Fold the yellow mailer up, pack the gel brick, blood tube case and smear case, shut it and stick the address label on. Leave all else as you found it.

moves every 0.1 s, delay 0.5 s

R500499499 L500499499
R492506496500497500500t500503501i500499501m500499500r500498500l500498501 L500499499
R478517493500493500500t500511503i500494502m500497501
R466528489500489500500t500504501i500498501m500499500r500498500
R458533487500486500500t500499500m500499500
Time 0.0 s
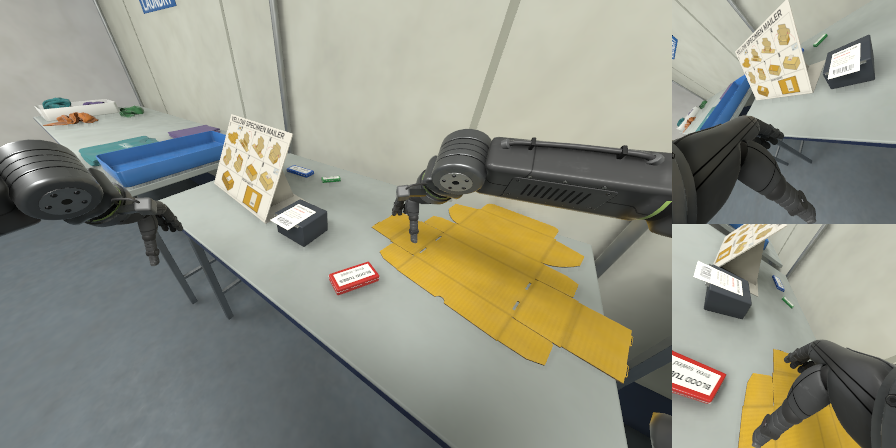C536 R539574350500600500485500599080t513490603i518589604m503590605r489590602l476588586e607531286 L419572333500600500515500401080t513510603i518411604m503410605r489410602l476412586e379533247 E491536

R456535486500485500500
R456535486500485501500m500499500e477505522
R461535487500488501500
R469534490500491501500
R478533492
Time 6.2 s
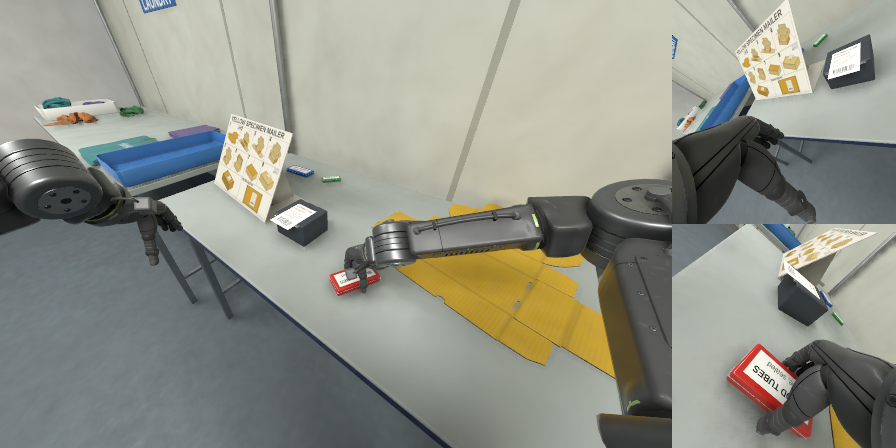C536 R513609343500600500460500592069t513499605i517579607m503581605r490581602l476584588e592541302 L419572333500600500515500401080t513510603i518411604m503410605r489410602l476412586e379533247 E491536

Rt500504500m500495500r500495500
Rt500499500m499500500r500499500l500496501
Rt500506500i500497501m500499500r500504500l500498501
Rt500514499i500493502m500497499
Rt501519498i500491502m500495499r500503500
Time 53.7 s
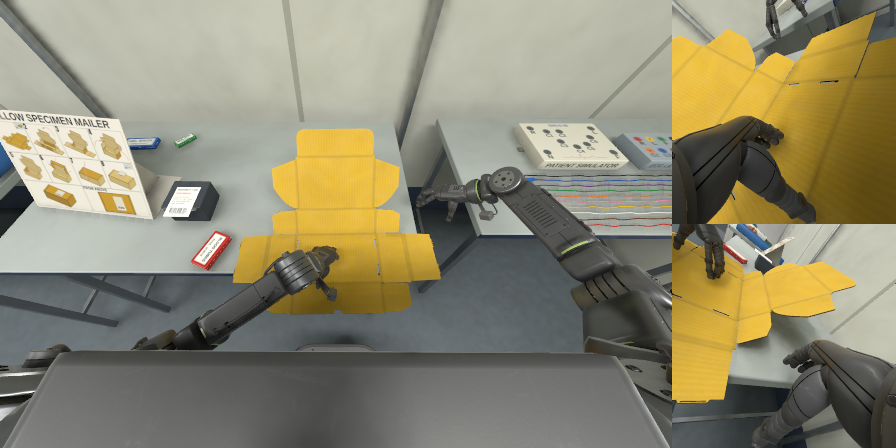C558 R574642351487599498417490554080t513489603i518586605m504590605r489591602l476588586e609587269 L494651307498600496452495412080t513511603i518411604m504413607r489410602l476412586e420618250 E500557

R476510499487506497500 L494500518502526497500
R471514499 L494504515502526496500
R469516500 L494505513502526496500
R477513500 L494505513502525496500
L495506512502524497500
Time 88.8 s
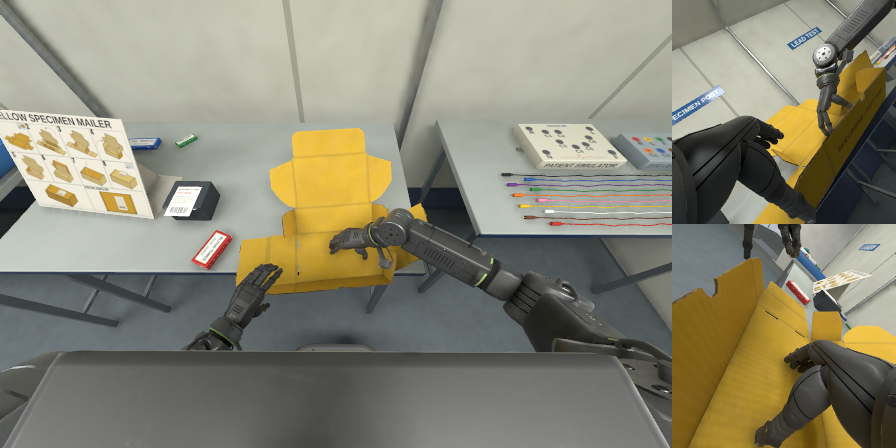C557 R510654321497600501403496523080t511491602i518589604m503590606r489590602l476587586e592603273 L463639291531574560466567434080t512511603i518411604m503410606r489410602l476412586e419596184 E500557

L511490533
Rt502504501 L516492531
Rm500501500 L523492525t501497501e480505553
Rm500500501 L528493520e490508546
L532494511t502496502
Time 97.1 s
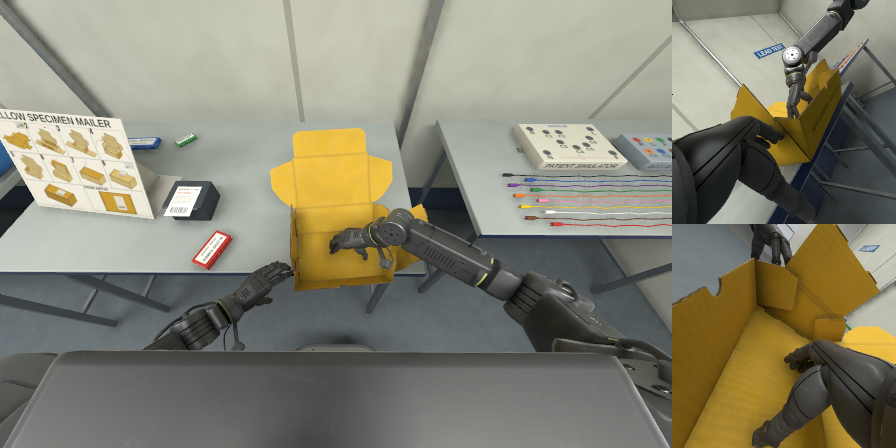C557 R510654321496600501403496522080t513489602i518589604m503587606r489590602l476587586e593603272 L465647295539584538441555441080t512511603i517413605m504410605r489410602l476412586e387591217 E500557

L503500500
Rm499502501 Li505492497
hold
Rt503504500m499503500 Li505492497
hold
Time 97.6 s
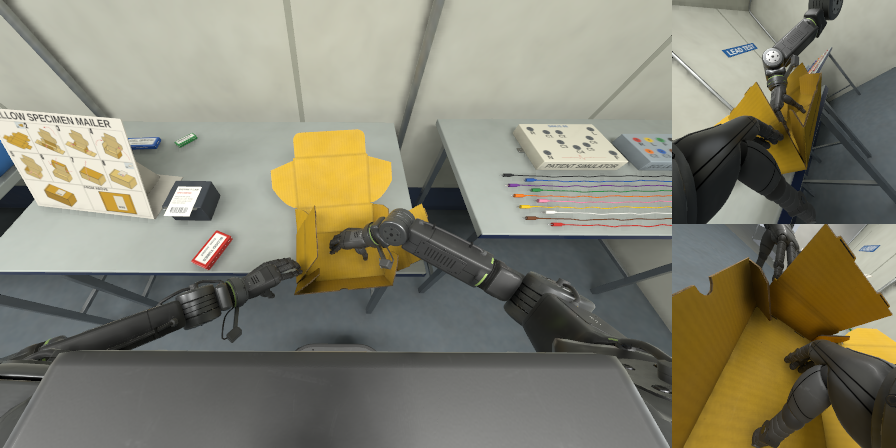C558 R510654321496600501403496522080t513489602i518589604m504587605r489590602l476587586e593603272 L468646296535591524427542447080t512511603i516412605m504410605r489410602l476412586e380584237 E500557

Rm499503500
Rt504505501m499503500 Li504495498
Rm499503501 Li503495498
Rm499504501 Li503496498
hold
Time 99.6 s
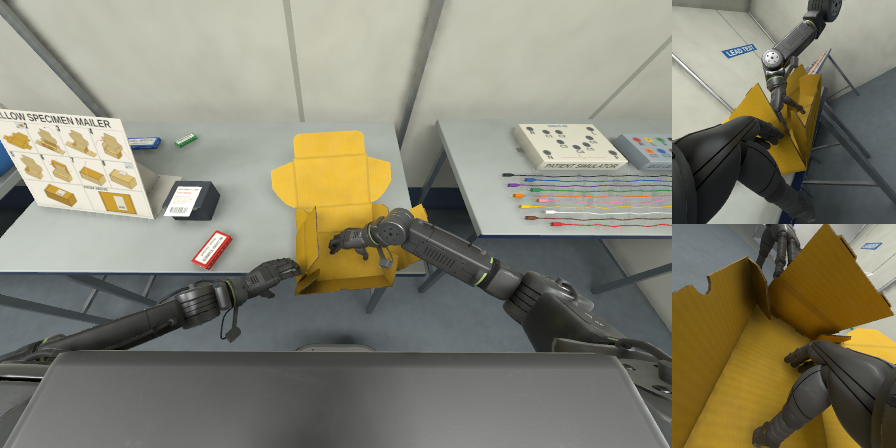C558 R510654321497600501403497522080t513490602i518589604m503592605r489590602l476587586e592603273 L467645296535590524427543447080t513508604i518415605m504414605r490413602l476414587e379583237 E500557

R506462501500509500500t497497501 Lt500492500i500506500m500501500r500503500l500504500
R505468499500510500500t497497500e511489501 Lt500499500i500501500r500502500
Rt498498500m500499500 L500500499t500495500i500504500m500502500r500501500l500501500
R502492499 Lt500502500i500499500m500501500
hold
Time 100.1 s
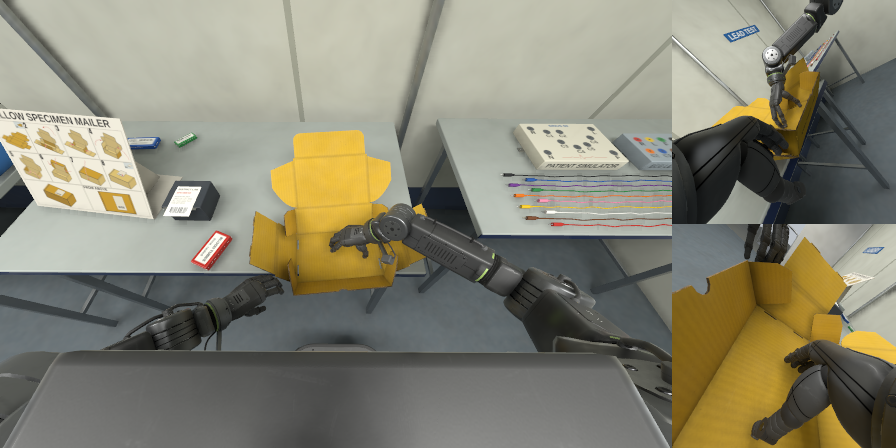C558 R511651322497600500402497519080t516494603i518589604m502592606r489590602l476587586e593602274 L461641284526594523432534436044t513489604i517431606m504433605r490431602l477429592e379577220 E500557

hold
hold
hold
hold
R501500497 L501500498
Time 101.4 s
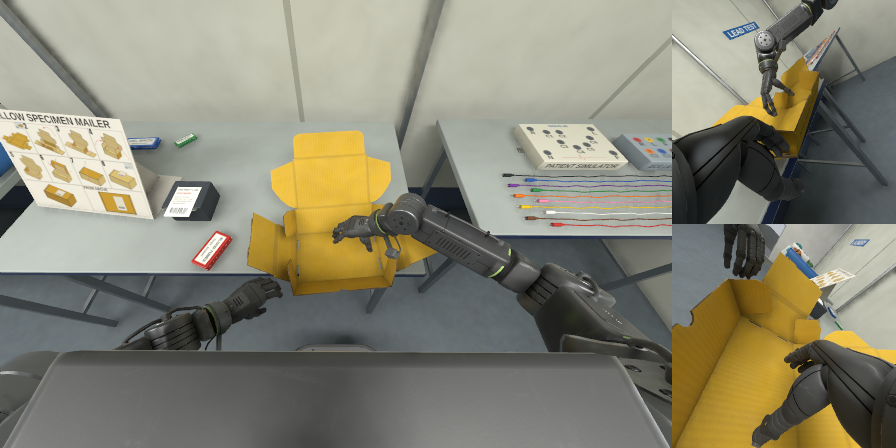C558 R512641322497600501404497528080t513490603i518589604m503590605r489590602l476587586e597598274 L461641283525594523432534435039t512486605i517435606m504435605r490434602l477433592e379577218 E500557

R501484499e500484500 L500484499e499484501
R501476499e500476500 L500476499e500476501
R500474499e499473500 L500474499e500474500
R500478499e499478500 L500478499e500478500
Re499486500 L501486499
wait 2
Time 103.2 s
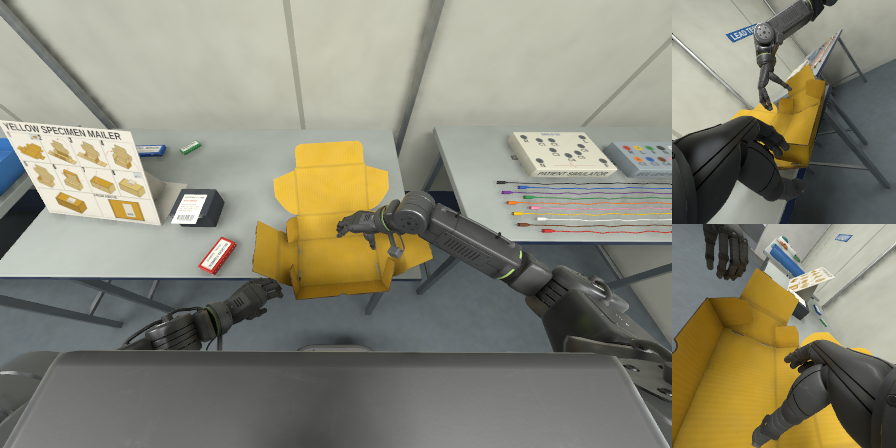C558 R516634323494600502409494541080t513490603i518589604m503590605r489590602l476587586e601597271 L462641282525594523433534434039t512486605i517435606m504435605r490434602l477433592e380579217 E500557

R545498535492521512500 L531503509497482483500
R543502537491520513500 L530503510497482483500
R542504537491519514500 L529503510497482483500
R536508532489517515500 L529503510496482483500
R528512526488514516500 L528504511496482484500t500497500i500504500m500503500r500503500l500503500
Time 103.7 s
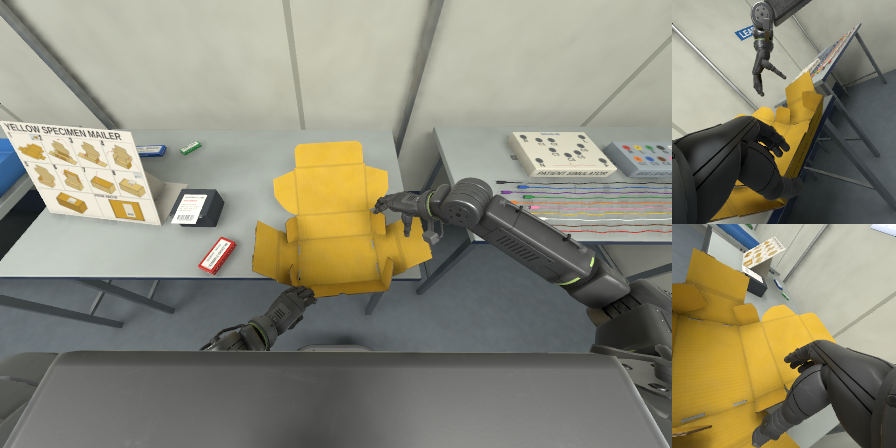C558 R539623330491599505429490569080t513490603i518589604m503590605r489590602l476587586e614587262 L484643280527592528444539427037t512485605i517436606m504436605r490435602l477433592e402600204 E500557

R520517520485510517500 L521510513497486488500t500495500i500506500m500505500r500505500l500506500
R515520516484507518500 L513517516499491492500i500506500r500505500
R512523514484506519500 L505522517501495496500t500495500i500506500m500505500r500505500l500505500
R511524512483505519500 L500524518502498498500t500496500i500506500m500505500r500505500l500505500
R511524512483505519500 L498524517502499499500t500496500i500506500m500505500r500505500l500505500
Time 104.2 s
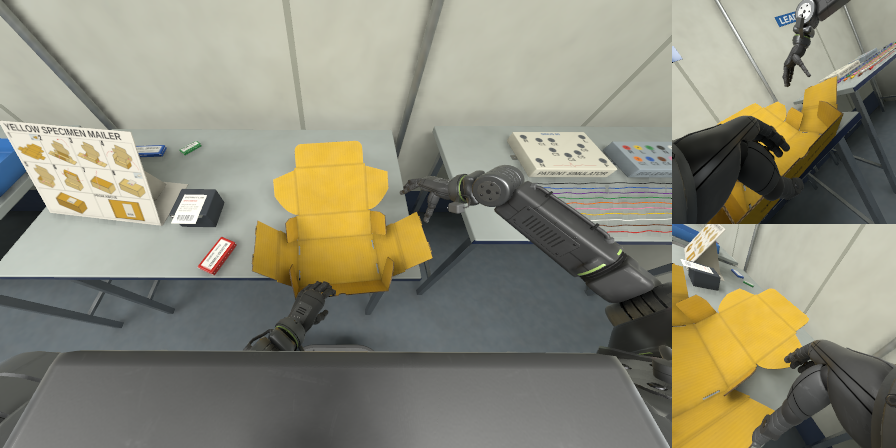C558 R555623344473596497452489587080t513490603i518589604m503590605r489590602l476587586e616584261 L497644284541585532473545415037t512485605i517436606m504436605r490435602l477433592e426608192 E500557

R511524512483505519500 L497522516503500500500t500495500i500506500m500505500r500505500l500505500
R507526512485505518500 L497516511t500495500i500506500m500505500r500505500l500505500
R500530512487504516500 Lt500495500i500506500m500505500r500505500l500505500
R486538514491503510500 Lt500495500i500507500m500505500r500505500l500505500
R474544514495502505500 Lt500495500i500507500m500505500r500505500l500505500
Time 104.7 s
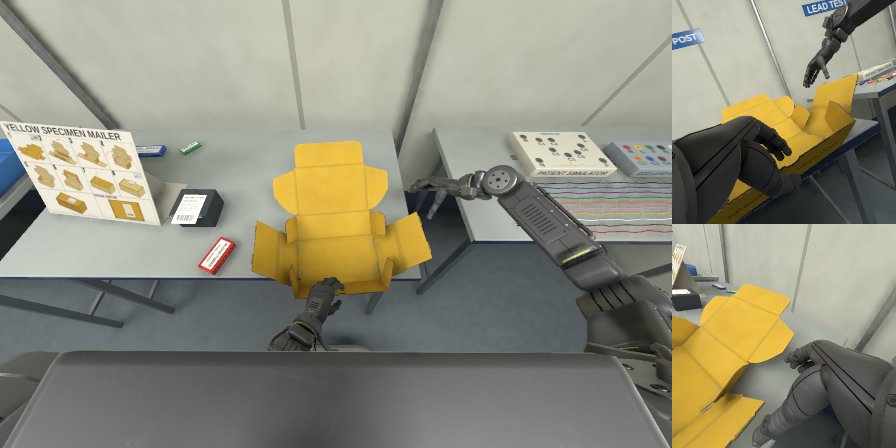C558 R562631351449584481464499593080t513490603i518589604m503590605r489590602l476587586e610589266 L503651290546581537490546412023t513479605i517444606m504443605r490442602l477441592e442611192 E500557

R474536511 Lt500495500i500502499m500505500r500505500l500505500
Lt500495500i500500499m500505500r500506500l500505500
Lt500499500i500499499m500505500l501504500
R498502499 L500499500t502483493i499513495m500503498r500507500l501507500
L498499505498502500500t504468483i498522490m500507495
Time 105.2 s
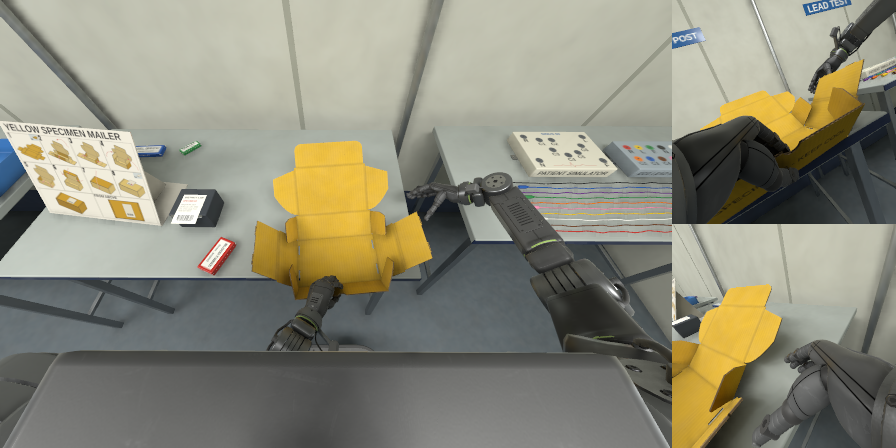C558 R563642356429564469468510594080t513490603i518589604m503590605r489590602l476587586e598595276 L502657295546580539490548413008t513472605i517452606m504450605r490450602l477449592e442614196 E500557

L496499512497504500500t507459472i497527485m500509493r501507497
R499499499 L493499517496506500500r502508496
L492499521495506500500t506460472i497526484m501507496
L493499521493506499500m502506497r501506497
L494499519490505500500
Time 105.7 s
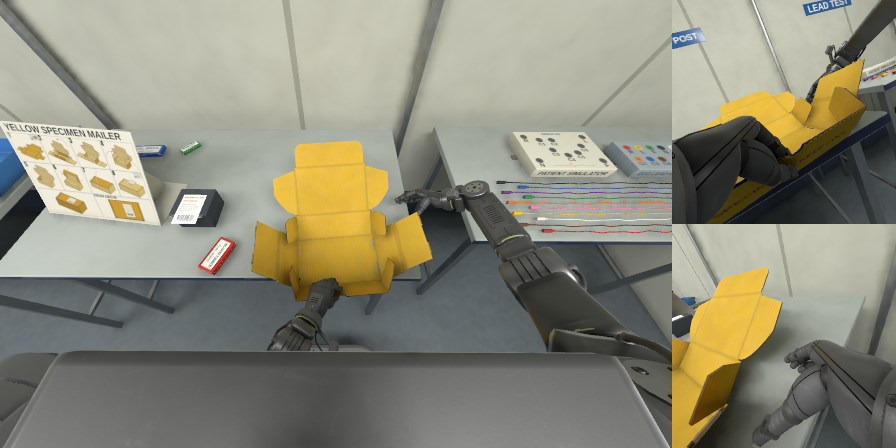C558 R557651359428562469469511594080t513490603i518589604m503590605r489590602l476587586e590597281 L502657295546580539490548413000t513469605i517457606m504456606r489458603l477456592e443614196 E500557

L496499516485503500500e473508542
L497498514480502500500i496528484m502507497r502508496e479507543
L498498513476501500500e485507544
L499499513474500500500t504462474i496529483e491506544
L499499513474500500500e496505543
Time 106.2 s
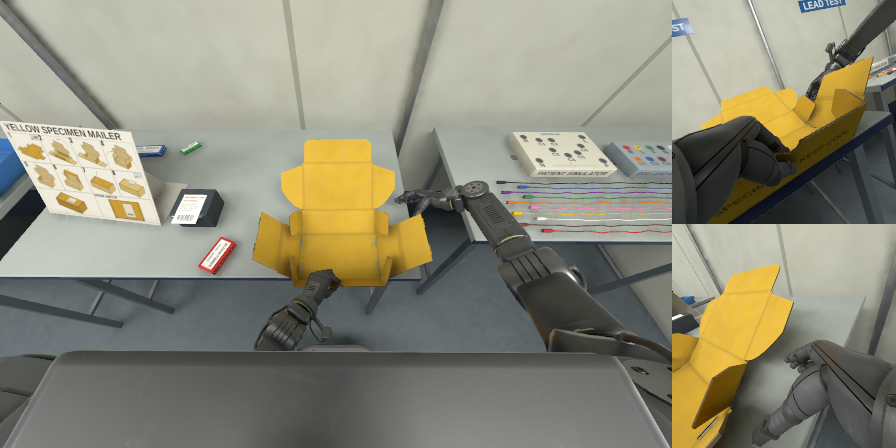C558 R557651359428562469469511594080t513490603i518589604m503590605r489590602l476587586e590597281 L501656301548582532485544411000t514467604i518457606m502458603r489459603l477460592e433618207 E500557

L499499512475500501500
L499501510478500501500
L499502508483500501500
L499505505489500500500t503461473m500505497r503507496
L499507502
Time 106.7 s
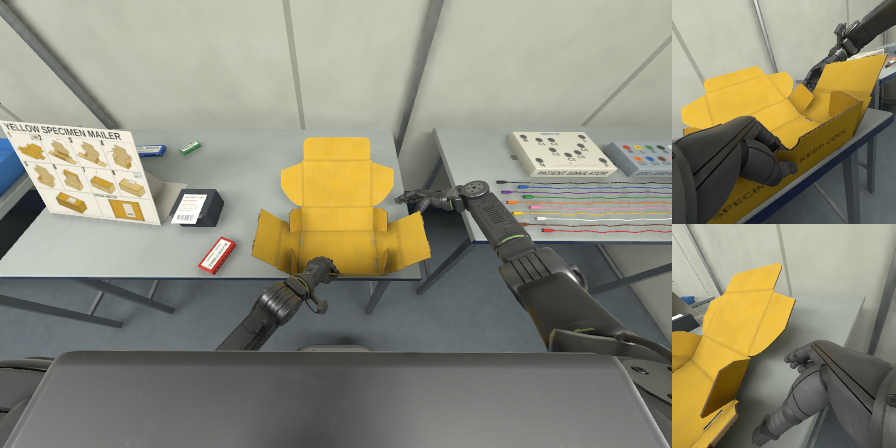C558 R557651359428562469469511594080t513490603i518589604m503590605r489590602l476587586e590597282 L500655306550586509482520404000t515467604i518457606m504458603r489461602l477460592e425620223 E500557

L499507500
hold
Lm500504498r500505496
hold
Lt505460473i496526485m501507496r500504497
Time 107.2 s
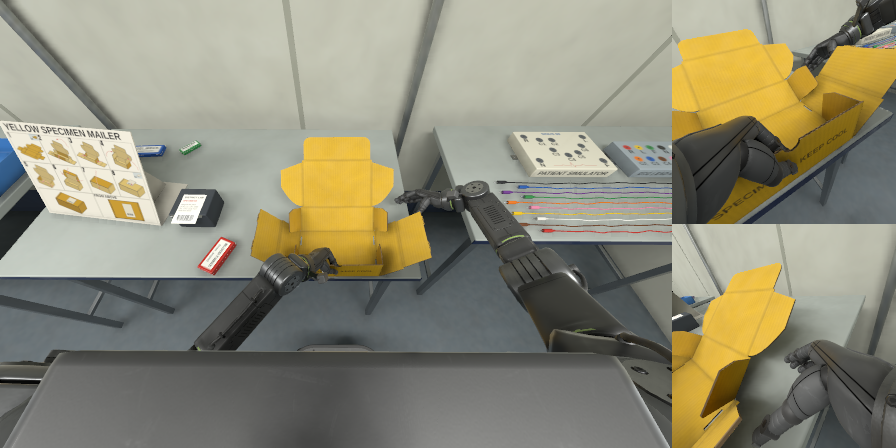C558 R557651358428562469469511594080t513490603i518589604m503590605r489590602l476587586e590597281 L500654309549586485482493402000t515467604i518458606m504459603r489461602l477460592e425621235 E500557

hold
hold
hold
R500500501
hold
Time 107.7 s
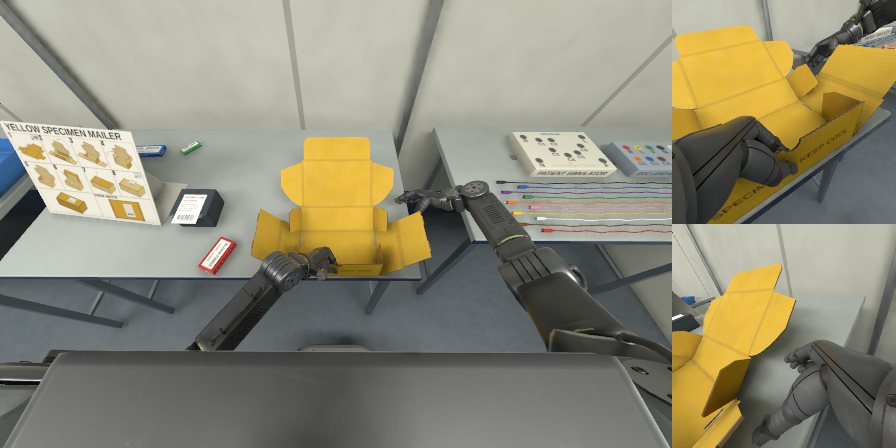C558 R557651359428562469469511594080t513490603i518589604m503590605r489590602l476587586e590597282 L500655310550585484482492402000t515467604i518458606m503459603r489461601l477460592e425621237 E500557

hold
R499499501
Lm498509495
hold
hold
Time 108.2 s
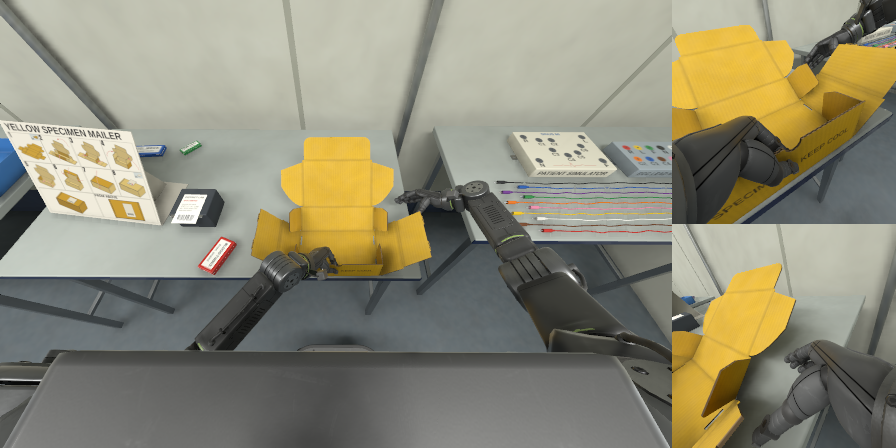C558 R557651359428562469469511594080t513490603i518589604m503590605r489590602l476587586e590597282 L500655310550585484482492402000t516467604i518458606m506458603r489461601l477460592e425621237 E500557

R485504499498500505500
R472508499496500510500
R461511498495500513500
R460511499495500513500
R462508498496500510500
R466506498497500509500
R470503496497501507500
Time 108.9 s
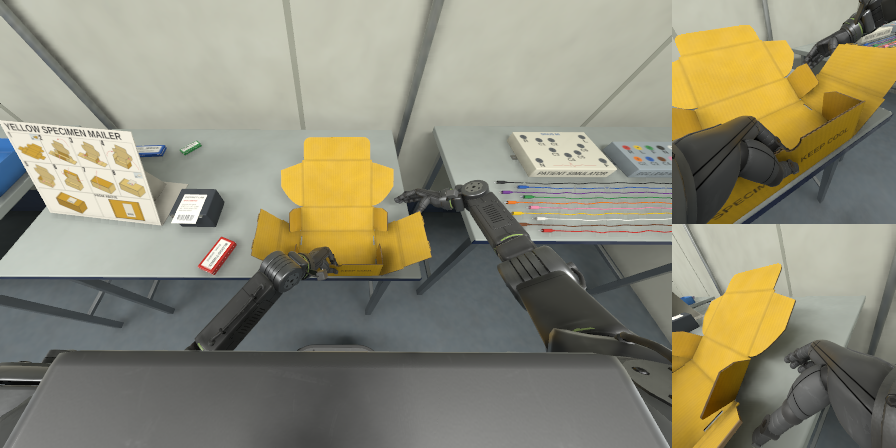C558 R556651359428562469469511594080t513490603i518589604m503590605r489590602l476587586e589597282 L500655310549585484482492402000t516467604i518458606m506458603r489461601l477460592e425621237 E500557

R476501495497501507500
R483497490497501507500
R490494486497501508500t501500500 Lt503460472m498510494
R495492483497501508500
R497490482497501508500e515510479
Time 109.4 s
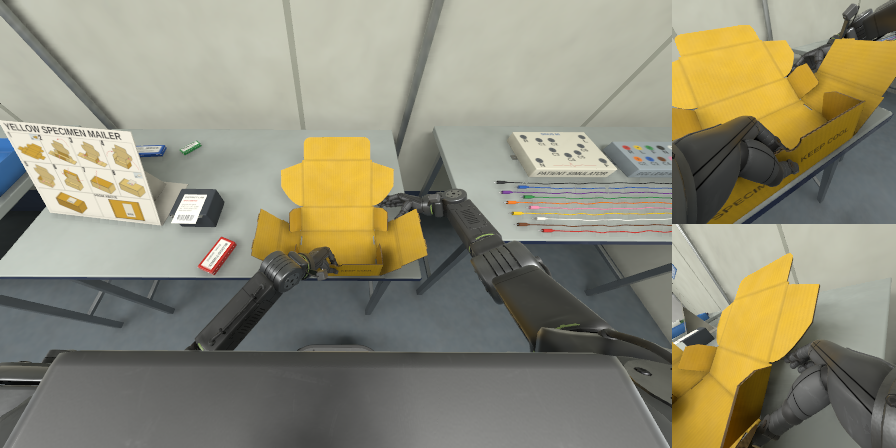C558 R541654358419547465467512594080t512490603i518589604m503590605r489590602l476587586e578600286 L500655310550585484482492402000t516467604i518458606m506458603r489461601l477460592e425621237 E500557

R498491482497500508500t502500500 Lm500508495
R498492482497500508500
R498494482497501508500t502500500i501500500 Lm501507496r502505498
R498494481497501507500 Lm502505497
R498495482497501507500t502500500 L500506499
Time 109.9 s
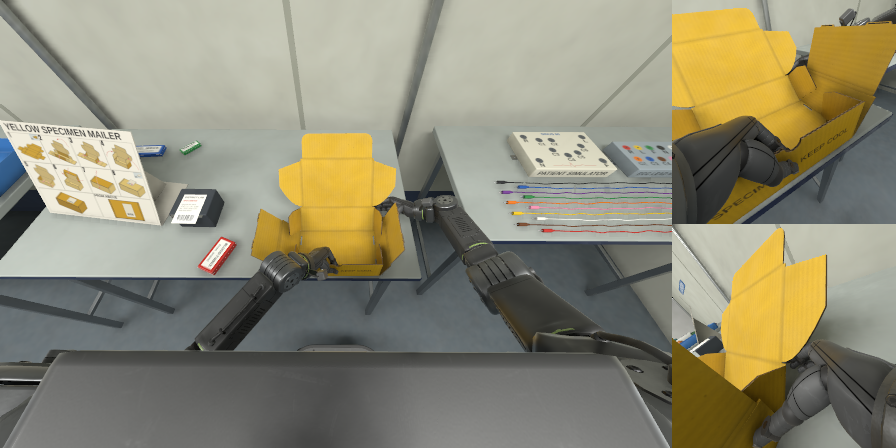C558 R534653355414537465467512594080t512489603i517589604m503590605r489590602l476587586e578604282 L500655310550585484482492402000t516467604i518458606m504459603r489461601l477460592e425621237 E500557

R498494482497501507500 Lm499509495r501504498
R498493484495502509500
R499491487492503511500t501501500
R499488491489504513500i500498501
R499485494486506515500i500498501
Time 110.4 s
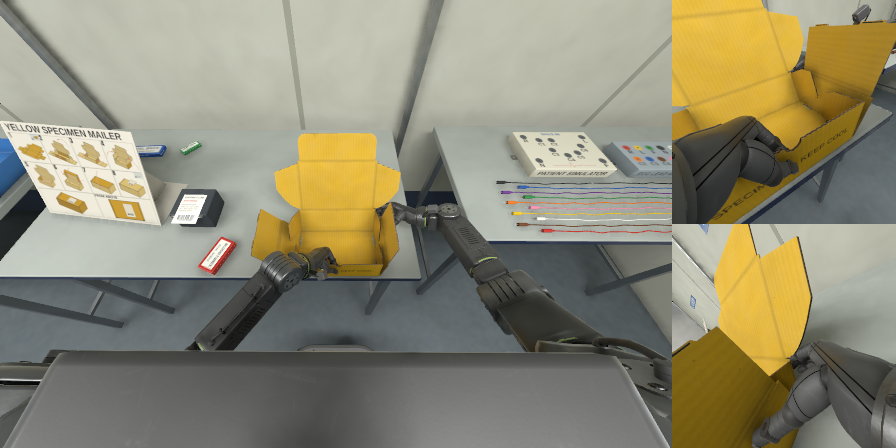C558 R534650348411527464466513593080t512489603i518590604m503590605r489590602l476587586e583608274 L500655310550585484482492402000t516467604i518458606m505459603r490461601l477460592e425621237 E500557

R499482497485507512500t501501500
R499479499486507509500t501502500
R499477500487506505500
R499477500489506504500t500502501
R496483499495511503500t500503501i499499500
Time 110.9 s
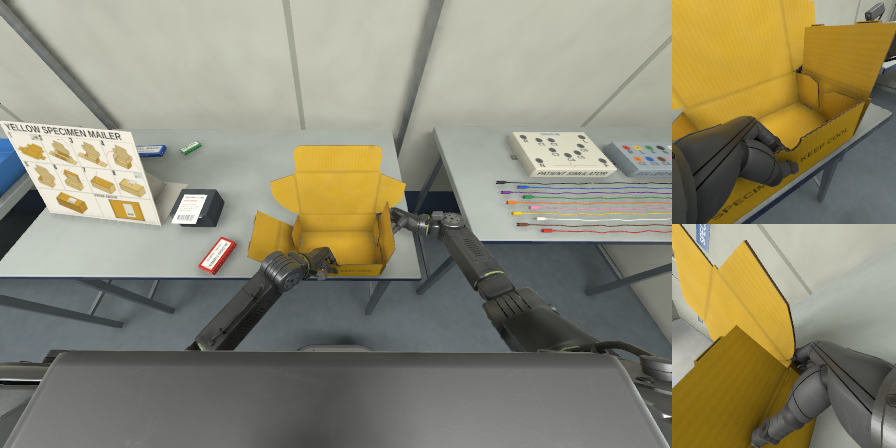C558 R533646342407512465467516593080t513489603i518590604m503590605r489590602l476587586e585610267 L500655310550585484482492402000t516467604i518458606m505459603r490461601l477460592e425621237 E500557

R492489497501516502500i500501500l500501499e506507471
R491496496505521500500t501502500r501498501l500501499e503510464 Lt503460473i496525486
R491499495506523497500
R491501496507523495500i500502499
R490502496508523493500i500502499l500502499
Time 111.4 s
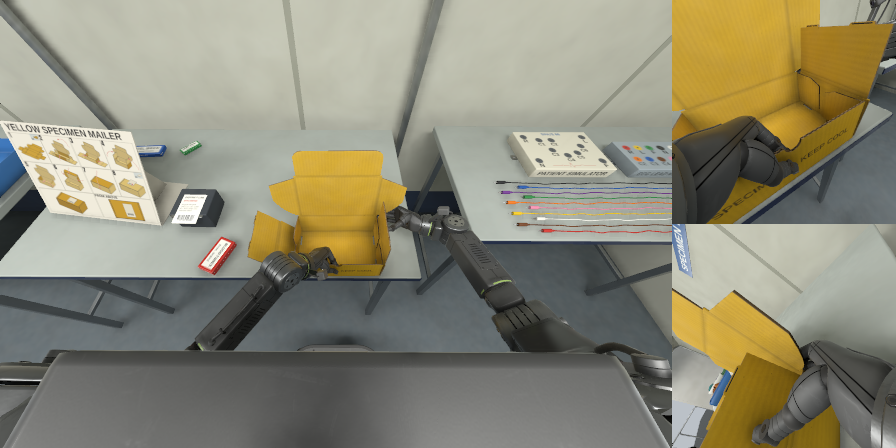C558 R533638342404495473473530592080t514491603i518588604m503590605r489591602l476587586e588611262 L500655310550585484482492402000t516467604i518458606m505459603r490461601l477460592e425621237 E500557

R491503496510521495500t500501500r499501500
R491504495513520498500i500503499
R493505495515519501500i500504499
R494506495517518504500l500499500
R496507495519516505500t498501501
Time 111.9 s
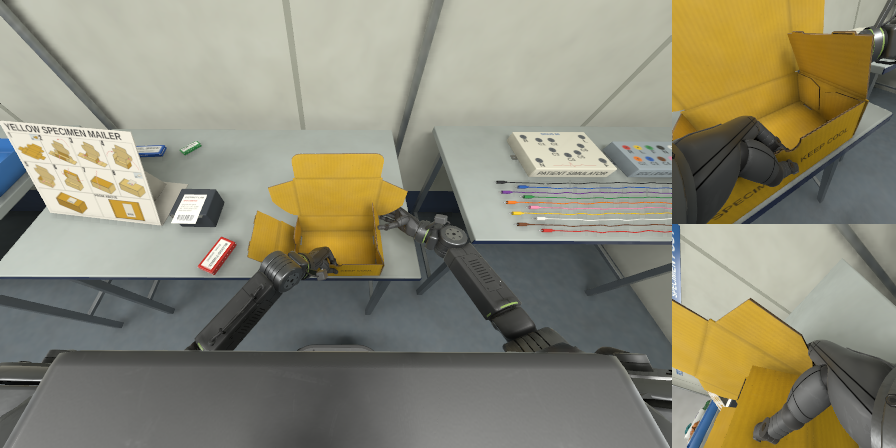C558 R530635342400497499498526596080t514493603i518588605m503590605r490590602l477587586e590614249 L500655310549585484482492402000t516467604i518458606m505459603r490461601l477460592e425621237 E500557

R496508495520514506500
R497509495516511503500l500499501
R497510496510509499500t496500500
R498511498500505492500t495500499
R498513500492502487500l500501500
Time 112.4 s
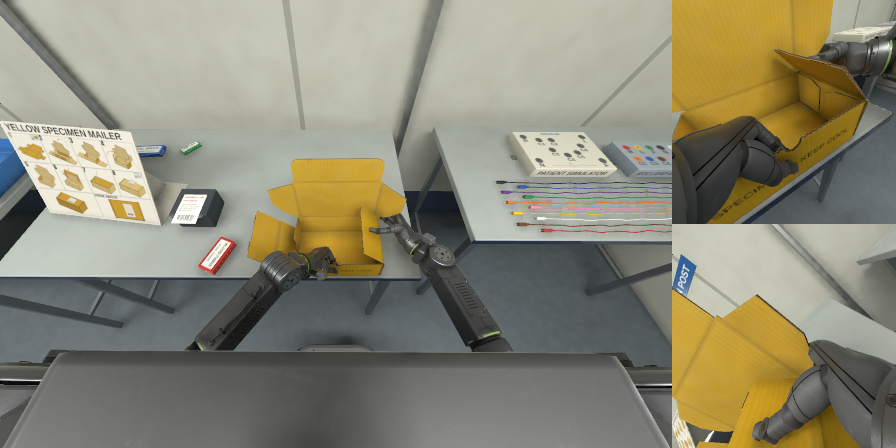C558 R528636341403496524524510597080t515493603i518590604m503590605r489591602l476588585e577621237 L500655310549585484482492402000t516467604i518458606m505459603r490461601l477460592e425621237 E500557

R499513501487499485500t494500499i500499500
R500513502487499485500
R501513501489499486500t494501500
R501513501492500487500t494501500
R501512501494500489500
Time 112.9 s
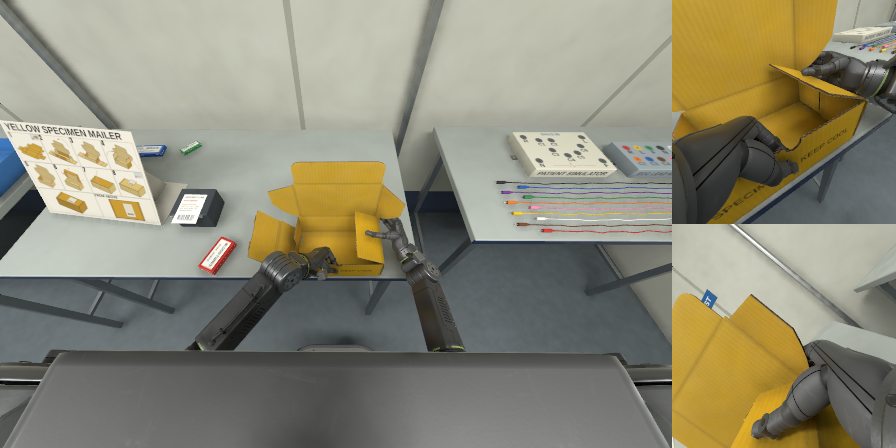C558 R528639340407489536537493593080t516494604i518591604m503590605r489591602l477587586e559625233 L500655310550585484482492402000t516467604i518458606m505459603r490461601l477460592e425621237 E500557

R501511501496500491500t493501500
R501511501i500503499
R501510501499500495500t491501500
Rt490502499i500503499
Rt488502499
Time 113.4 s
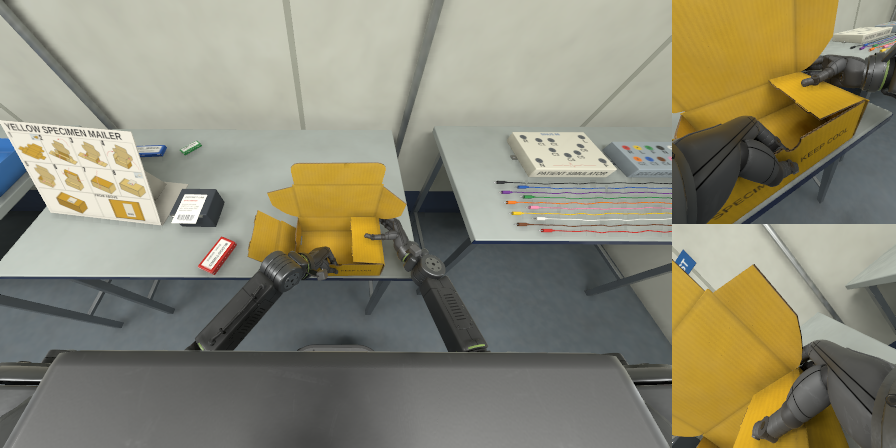C558 R528644341407512535535501594080t515494603i518587605m503590605r489591602l477587586e573622234 L500655310550585484482492402000t516467604i518458606m505459603r490461601l477460592e425621237 E500557

Rt486503499
R500504500i500499500
Rt485503500
Rt484503500
Rt483503500i500499501
